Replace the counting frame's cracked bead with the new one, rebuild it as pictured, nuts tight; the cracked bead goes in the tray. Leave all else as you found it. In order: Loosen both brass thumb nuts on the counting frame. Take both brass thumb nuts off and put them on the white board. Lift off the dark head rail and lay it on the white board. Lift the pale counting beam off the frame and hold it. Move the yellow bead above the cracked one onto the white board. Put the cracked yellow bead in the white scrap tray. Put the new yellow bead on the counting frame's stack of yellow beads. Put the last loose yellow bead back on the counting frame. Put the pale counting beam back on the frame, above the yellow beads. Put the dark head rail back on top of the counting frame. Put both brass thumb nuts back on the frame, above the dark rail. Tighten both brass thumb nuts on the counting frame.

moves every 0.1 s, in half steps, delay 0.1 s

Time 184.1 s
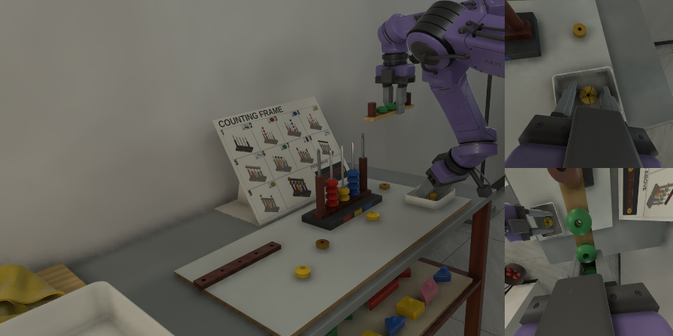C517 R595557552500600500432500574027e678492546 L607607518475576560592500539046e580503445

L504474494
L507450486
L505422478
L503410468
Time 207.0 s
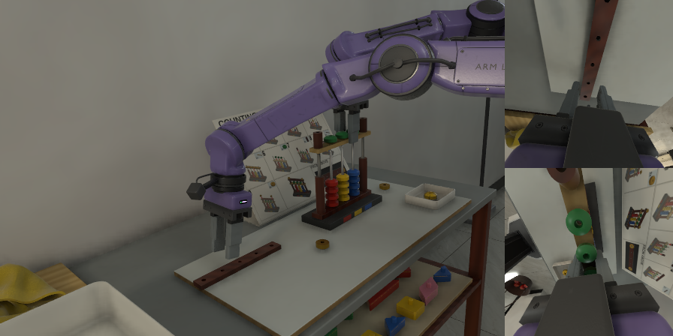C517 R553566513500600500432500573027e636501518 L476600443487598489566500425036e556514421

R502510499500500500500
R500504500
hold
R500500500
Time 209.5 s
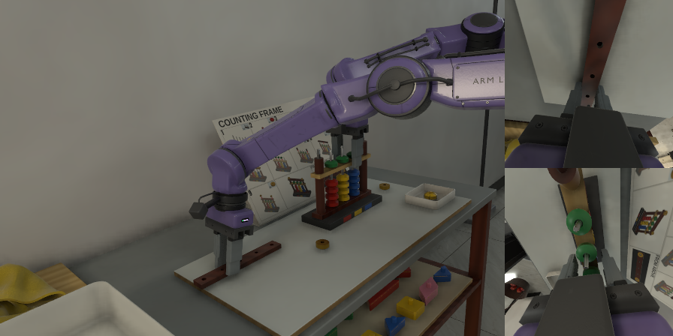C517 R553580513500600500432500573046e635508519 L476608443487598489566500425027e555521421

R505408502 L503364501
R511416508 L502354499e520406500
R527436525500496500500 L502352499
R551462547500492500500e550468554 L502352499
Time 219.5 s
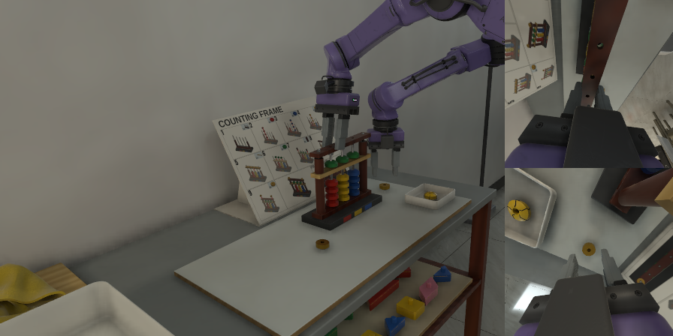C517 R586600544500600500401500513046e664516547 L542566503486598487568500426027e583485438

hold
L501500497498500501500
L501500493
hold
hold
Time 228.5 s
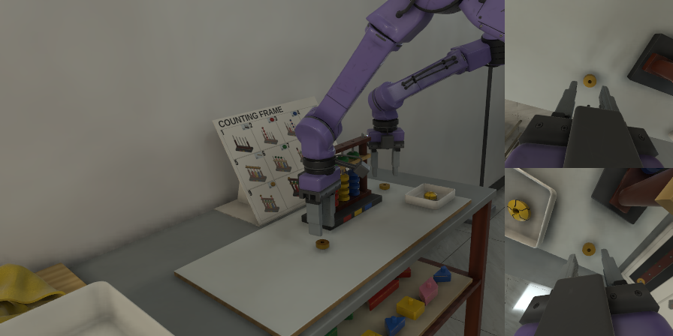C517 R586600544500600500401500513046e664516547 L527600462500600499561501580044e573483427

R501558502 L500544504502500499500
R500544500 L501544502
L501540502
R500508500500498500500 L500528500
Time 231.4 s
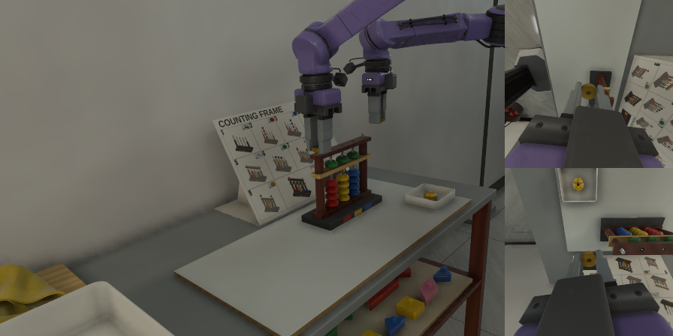C517 R577559535500600500445500417027e662504544 L530559477500600500438500579027e590469429

R429510434501432502500 L515508601503424501500e470548530
R455508455501454502500 L510506568503448501500e479536521
R475504474501474502500 L505502539e488522512
L504500518500486500500e494512507
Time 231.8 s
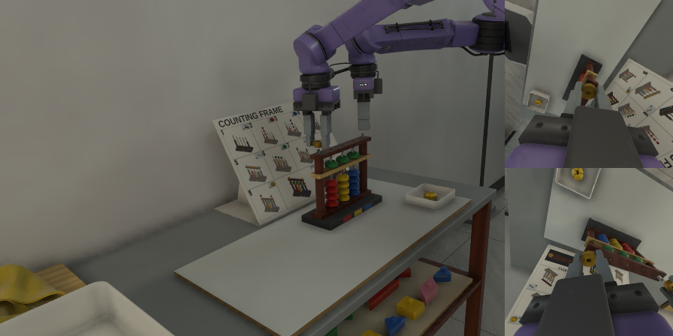C517 R566561526501600500478500403027e650507536 L532561492500600500413500549027e586477434

hold
L501500502500498500500
hold
hold
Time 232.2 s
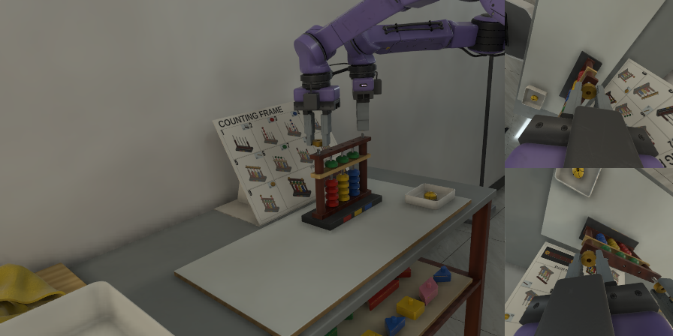C517 R565561525500600500481500402027e649508535 L532561494500600500411500546027e585479434

hold
hold
R500504500 L498504501
R499510498498502501500 L498510501
R499518498 L498516501
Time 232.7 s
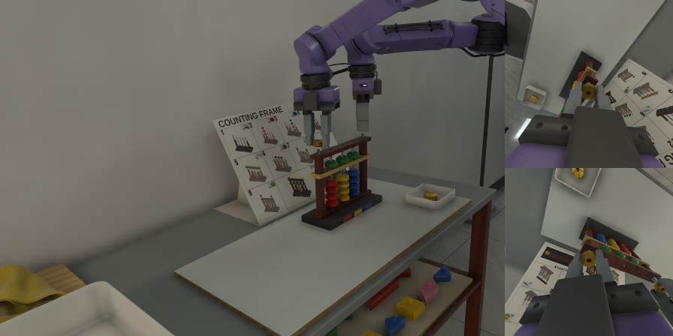C517 R565561525500600500481500402027e649508535 L532561493500600500411500546027e585478434

R499522498 L498520501
R500520500 L500520500
R500518500 L500516500
hold
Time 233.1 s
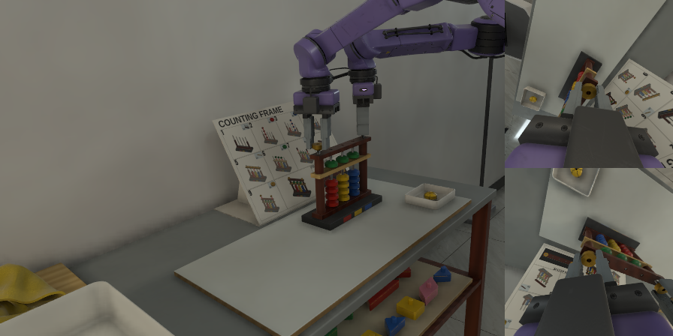C517 R565564525500600500480500402027e649509536 L532563494500600500411500546027e584479435

R500506500499504498500 L498508501500504500500
R499502498500524500500 L498502501501524502500
R499502498500550500500 L498502501500550500500
R499504498500588500500e498486496 L498502501500590500500
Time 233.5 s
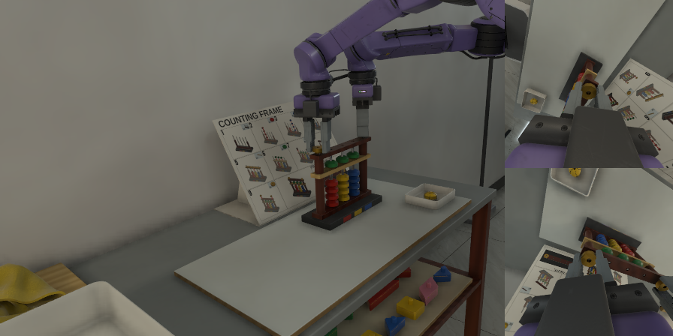C517 R565565525500600500474500403027e649509536 L532565493500600500414500551027e584480435

R499504498499620498500 L498502501500620500500
R499504498499642498500 L498502501500642500500
R499504498499652498500e499466487 L498502501500652500500
R499504498499656498500 L498502501500656500500
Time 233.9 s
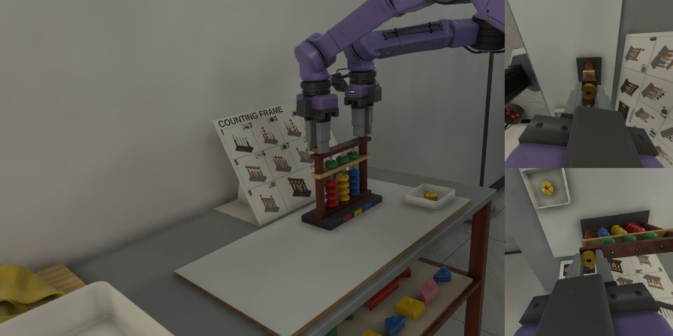C517 R565565525500600500424500436027e649506535 L532565493500600500459500591027e581480433

R499504498499658498500 L498502501500656500500
R499504498499658498500e495462480 L498502501500656500500
R498504496500658500500 L498502501500656500500
R498504496500658500500e497466479 L498502501500656500500
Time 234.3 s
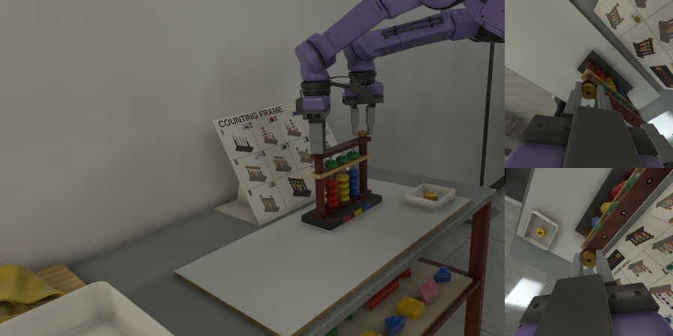C517 R565565525500600500401500513027e648500532 L532565494500600500540500592027e576481428

R498504496500658500500 L498502501500658500500
R498504496498658501500 L498502501498658501500e460522470
R496504497498658501500 L498502501498658501500
R496504497498658501500 L498502501498656501500
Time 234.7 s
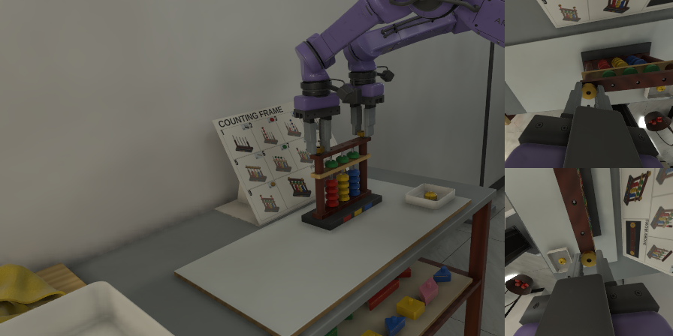C517 R566565525500600500444500583027e648494529 L532565494500600500595500531027e570483424

R496504497498658501500e491468467 L498502501500656500500
R497504499498658501500 L498502501500656500500
R497504499498658501500 L498502501500656500500
R497504499500658500500e489474463 L498502501500656500500
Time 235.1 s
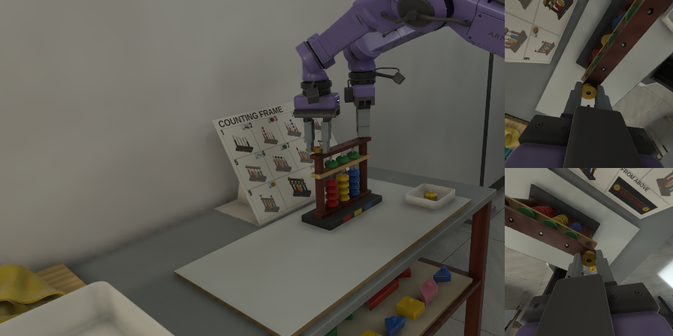C517 R566565525500600500524500597027e647488524 L532565494500600500587500450027e564487420

R497504499500658500500 L498502501500656500500
R497504499500658500500 L498502501500656500500
R497504499500658500500 L498502501500656500500e472538482
R497504499500658500500 L498502501500658500500
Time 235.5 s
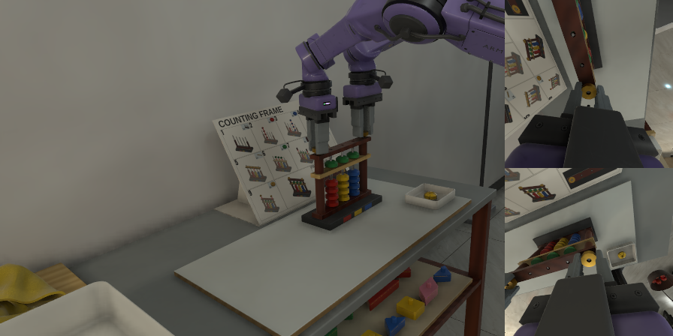C517 R566565525500600500588500547027e645484518 L532565494500600500521500402027e560491417

R497504499500658500500 L498502501498658501500
R497504499500656500500e487486458 L498502501498658501500
R497504499500650500500 L498502501498648501500
R498504501500610500500 L498502501500610500500
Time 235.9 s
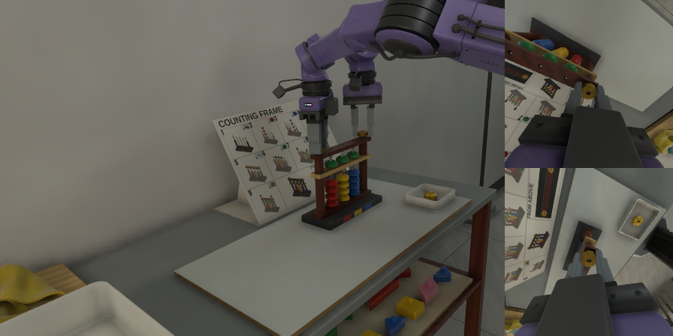C517 R565565525500600500594500466027e643481510 L532565493500600500441500419027e557497414

R498504501500566500500 L498502501500564500500
hold
hold
hold
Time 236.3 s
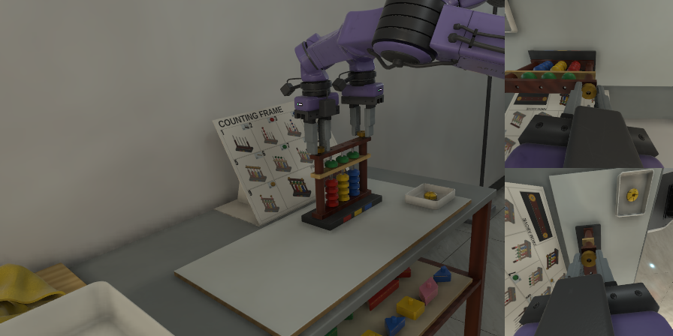C517 R565565525500600500575500433027e641480507 L532565493500600500416500446027e555499414

hold
R500504500500476500515 L498502501500476500514e500502500
R500504500500448500513 L498502501500450500513
R500502500500410500500 L498502501500410500500
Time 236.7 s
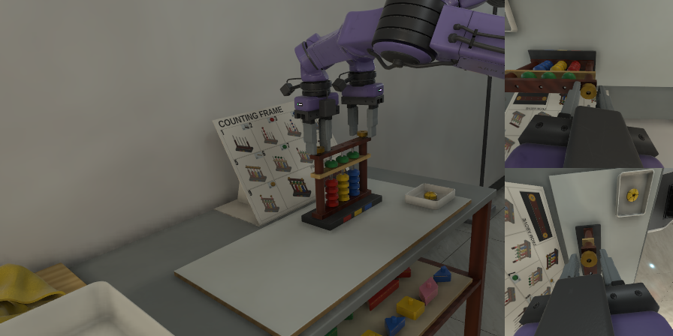C517 R565565525500600500577500436040e641480507 L532565493500600500418500443041e555500414

R500498500500378500500 L501500502500380500500
R500498500500358500500 L503498501500358500500
R500500500498348501500e514518549 L502498499500348500500e519468513
R500500500498344501500 L500498500500344500500
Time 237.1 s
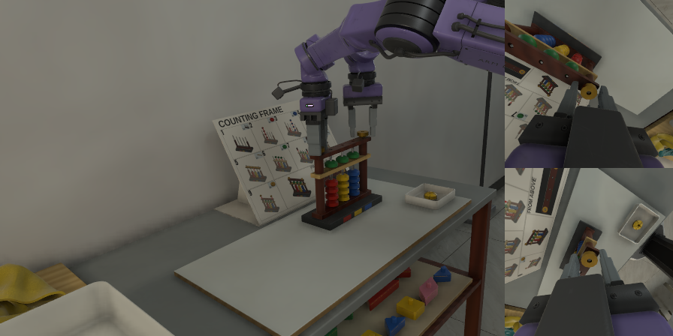C517 R565565525500600500600500494040e643481511 L532565494500600500466500406040e557496415

R500500500498344501500 L500500500500344500500
R500500500501344502500e513524547 L500500500500344500500
R500500500501344502500 L500500500500344500500
R500500500501344502500 L500498500500342500500e526472519
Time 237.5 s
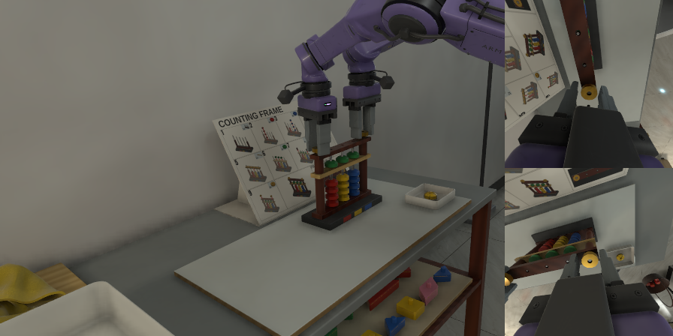C517 R565565525500600499572500570040e645485518 L532565494500600500547500412040e561491417

R500500500500344500500 L500498500500342500500
R500500500500344500500 L500500500500344500500
R500500500500344500500e508536536 L499498498500344500500
R501500502500344500500 L499500498500344500500
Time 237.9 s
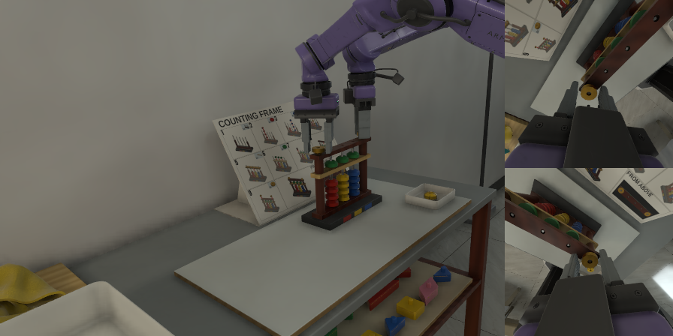C517 R565565525500600499496501600040e646489524 L532565494500600500597500477040e565487420

R501500502500344500500 L500498500500344500500
R500500500501344502500e507538530 L500500500500344500500
R500500500501344502500 L500498500500344500500
R500500500501342502500 L500500500500344500500
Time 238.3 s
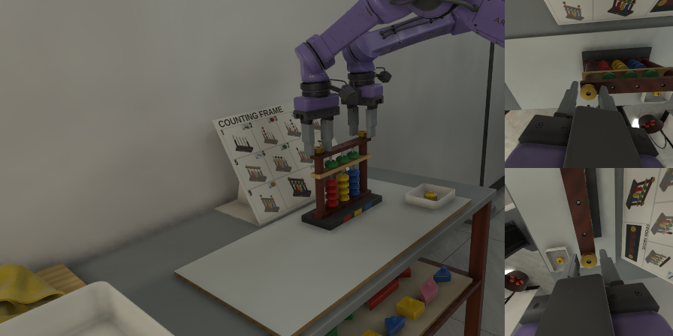C517 R565565525500600500423501564040e647495529 L532565494500600500583500556040e570483425

R500500500500342500500e504540522 L500498500500344500500e533490524
R500500500500342500500 L500500500500342500500
R500500500500344500500 L500498500501342502500
R500500500500344500500e503542516 L500500500501342502500
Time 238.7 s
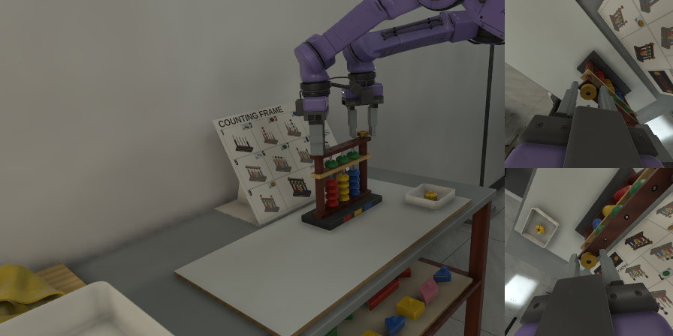C517 R565565525500600500401500485040e648501533 L532565494500600500513500599040e576481429

R500500500501344502500 L500500500501344502500
R500500500501344502500 L500500500502344499500
R500500500500352500500e502536510 L500498500502352499500
R500500500500390500500 L500498500500390500500
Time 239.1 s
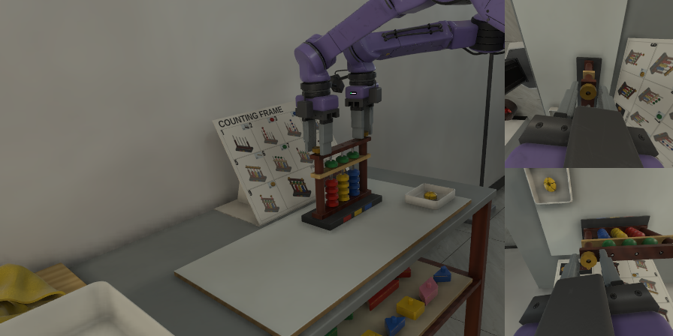C517 R565565525500600500445500417040e648507535 L532565494500600500435500576040e582480433

R500500500500436500500 L500498500500436500500
hold
hold
hold
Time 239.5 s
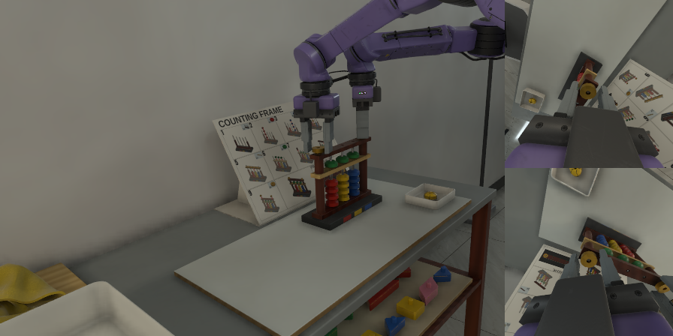C517 R565565525500600500479500402040e648510536 L532565494500600500411500546040e584480436

hold
R500500500500524500460 L500500500500524500460
R500500500500550500500 L500500500500550500500
R499500498500590500500e502478495 L498500501500590500500
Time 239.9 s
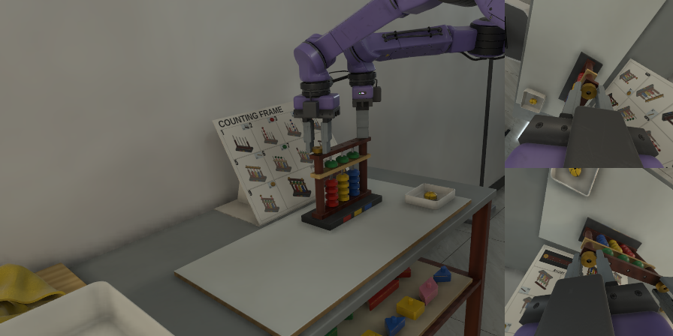C517 R565565525500600500475500403029e648510536 L532565494500600500414500550029e584480436

R499500498500620500500 L498500501500622500500
R499500498500642500500e500470491 L498500501500642500500
R499500498500652500500 L498500501500652500500
R499500498500656500500 L498500501500656500500
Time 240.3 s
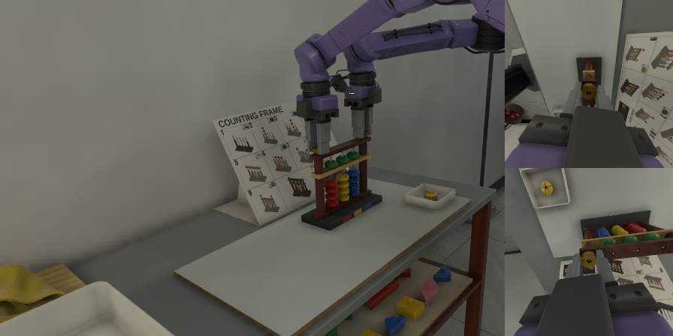C517 R565565525500600500424500436028e648506535 L532565494500600500459500591029e581480433

R499500498500658500500e499462485 L498500501500658500500e460508468
R499500498498658501500 L498500501500658500500
R498500496498658501500 L498500501500658500500
R498500496498656501500e496460478 L498500501500658500500
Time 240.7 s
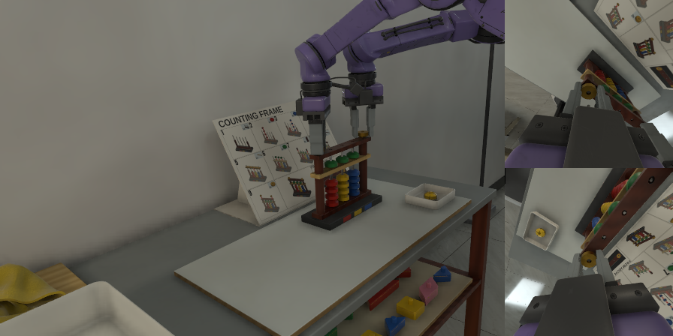C517 R565565525500600500401500514028e648500533 L532565493500600500540500592029e576481428

R498500496500656500500 L498500501500658500500
R498500496500656500500e493466475 L498502501500658500500
R496500497500658500500 L499502503500656500500
R496500497500658500500 L499502503500656500500
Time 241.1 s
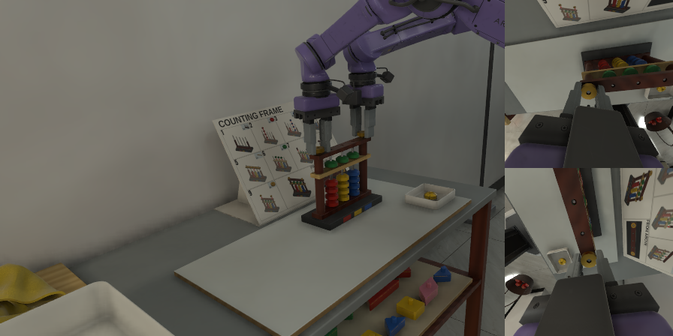C517 R566565525500600500444500583028e648494529 L532565493500600500595500531029e570483424

R497500499500658500500e491466467 L499502503500658500500e464530475
R497500499500658500500 L499502503500658500500
R497500499500656500500 L499502503500658500500
R497500499500656500500e488472461 L501502502500658500500
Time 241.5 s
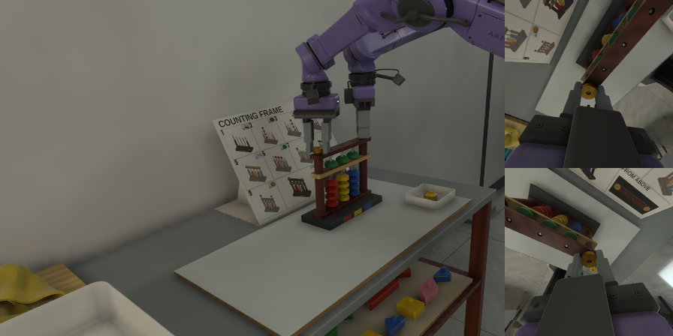C517 R566566525500600500524500597028e647489524 L532565493500600500587500451029e565487420

R497500499500656500500 L501502502500658500500
R497500499500658500500 L501502502499658498500
R497500499500658500500 L501502502499658498500e472540482
R497500499500658500500 L501502502499658498500
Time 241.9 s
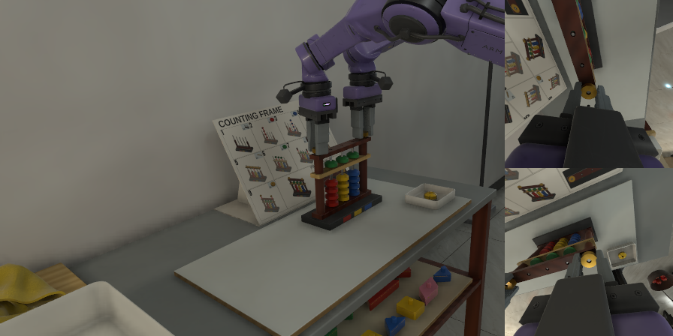C517 R566566525500600500588500547028e645484518 L532565494499600500521500402029e560491417

R498500501500656500500e486482456 L500502500500656500500
R498500501500656500500 L500502500500656500500
R498500501500650500500 L500502500500650500500
R498500501502610499500 L500502500500610500500
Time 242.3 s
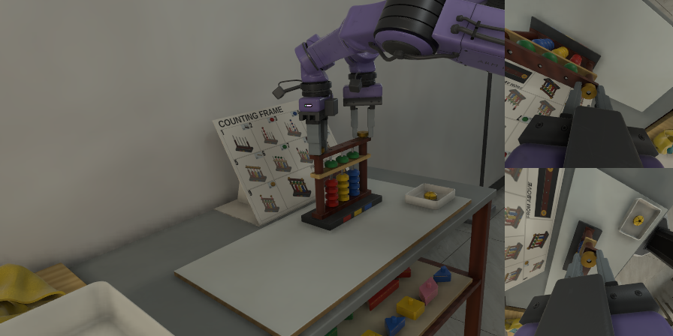C517 R565566525500600499594500466028e643481511 L532565494500600500442500419029e557497415

R498500501502566499500 L500502500500566500500
hold
hold
R500500500500502500500
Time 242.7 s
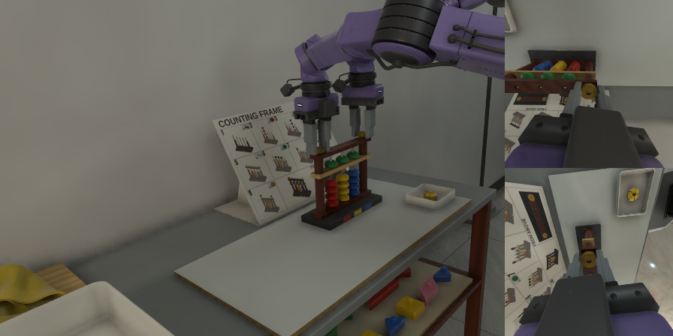C517 R565566525500600500574500433028e641480506 L532565494500600500416500446029e555500414

hold
R500500500500496500514 L500500500500496500514
R500500500500476500512 L500500500500476500512
R500500500500448500500 L500500500500450500500e504494503
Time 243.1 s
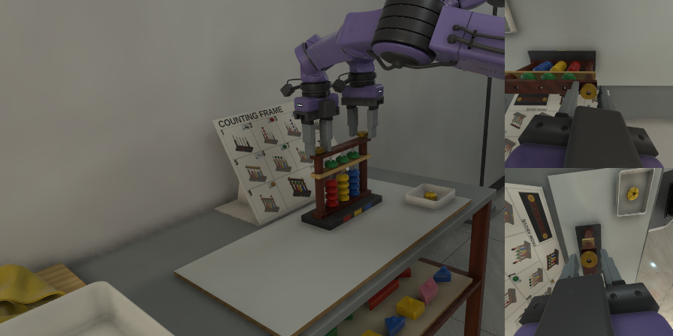C517 R565566525500600500574500433042e641480506 L532566494500600500416500446042e555500414

R500500500500410500500e509508533 L501500502500412500500
R501500502500380500500 L501500502500380500500
R501500502500358500500 L501500502500358500500
R501500502500348500500 L500500500500348500500e519468513
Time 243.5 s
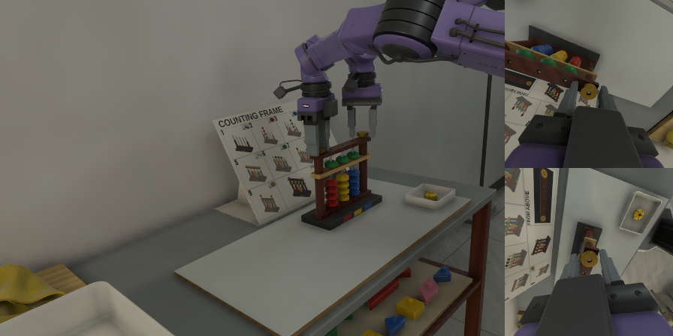C517 R565566525500600500597500474040e642481510 L532566494500600500448500414041e556498414

R500498500500344500500 L499498498500344500500
R499500498500344500500e513524547 L499498498500344500500
R500498500500344500500 L499498498500344500500
R500500500500344500500 L500498500500344500500
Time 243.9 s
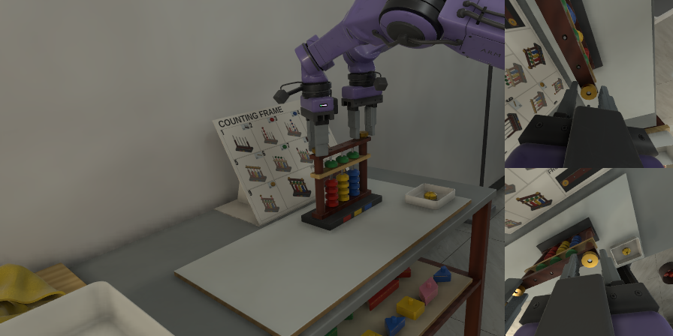C517 R565566524500600500584500554040e644484516 L532566494500600500528500404041e559493416

R501500502500344500500 L500498500500342500500e526472519
R500500500500344500500 L500500500500342500500
R500500500500344500500e510536540 L500500500500342500500
R500500500500344500500 L500498500500344500500
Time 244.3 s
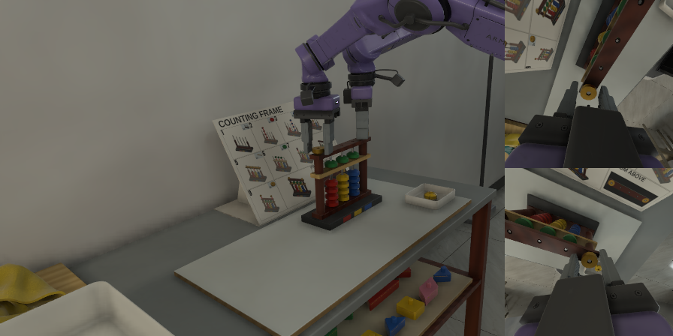C517 R565566525500600500517500599040e646488523 L532566494500600500590500457041e564488419

R500500500498344501500 L500498500500344500500
R501500502498344501500e508538532 L500498500500344500500
R500500500500344500500 L500500500500344500500
R500500500501344502500e507540528 L500500500500344500500
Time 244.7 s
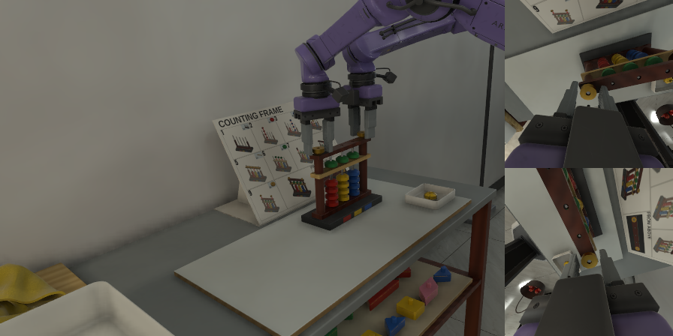C517 R565566525500600499438501579040e647493528 L532566494500600500592500538041e569484423

R500500500501344502500 L500500500500344500500
R500500500501344502500 L500498500500344500500
R500500500500344500500e502542519 L500498500500344500500
R500500500500344500500 L500498500501344502500
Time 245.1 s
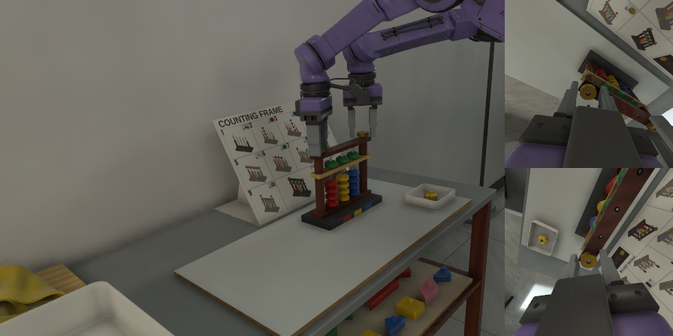C517 R565566525500600500400500507040e648499532 L532566494500600500533500594041e575481428

R500500500500342500500 L497498499501344502500e531494523
R500500500500342500500 L500500500501342502500
R501500502501344502500e502540514 L500500500500342500500
R500500500501352502500 L500500500500350500500
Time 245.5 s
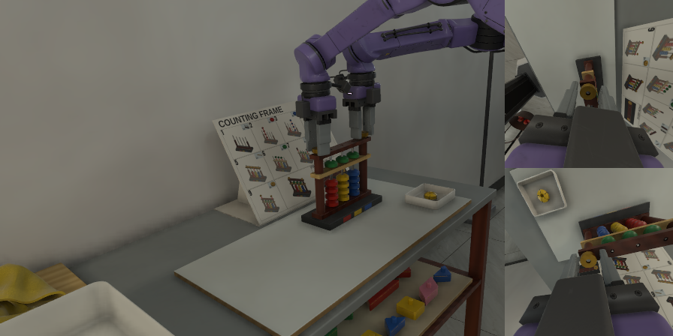C517 R565566525500600500429500430040e648505534 L532566494500600500452500588041e580480432

R500500500500390500500 L500500500500390500500
R500500500500436500500
hold
hold
